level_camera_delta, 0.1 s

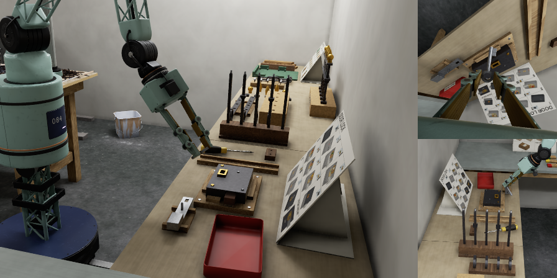R -10 446 1114, 57 77 -27, 71 -31 63, 37. Base. Camera 1362, 1 35 93, 100 -4 0

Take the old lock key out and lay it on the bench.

R490503498513518513463 B500500500
